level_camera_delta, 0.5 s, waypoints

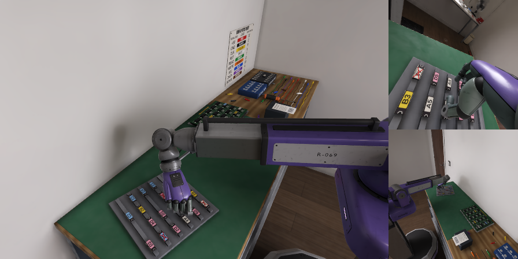R -31 610 463, -4 100 -1, 41 0 -91, 19, tips 17 21 105, 17 74 105, 6 36 86, -8 32 78, -19 32 70. Base. Camera 654, 1 55 83, 100 -2 0

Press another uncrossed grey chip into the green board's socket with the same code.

R482520441499463500499t500500500i500499500m500500500r500499499l500500500 B500500500
